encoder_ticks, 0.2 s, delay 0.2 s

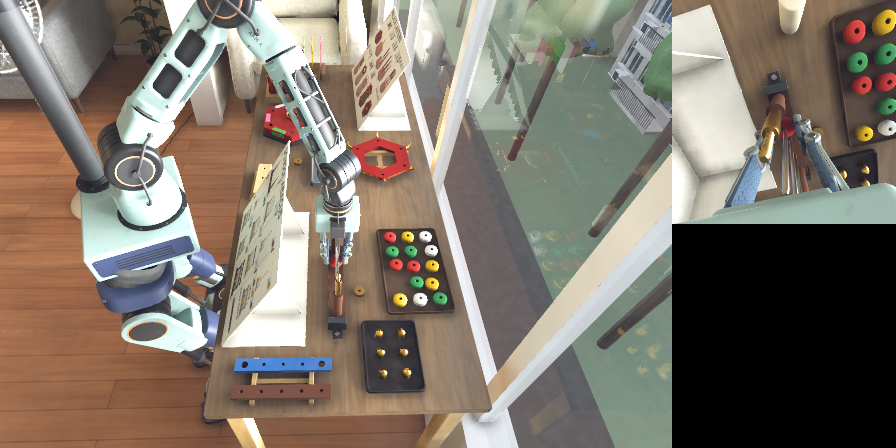R joints -5 39 -38 119 41 36 -131, 401 -189 84, 0 0 -100, 93 -37 0, 33. Torso joints 375. Base. Camera 140 -758 921, 27 60 -75, 92 -39 2
1995,2488,1616,3407,2519,2455,561,33,375,0,0,2048

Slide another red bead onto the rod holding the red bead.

1997,2490,1617,3406,2520,2455,560,48,375,0,0,2048
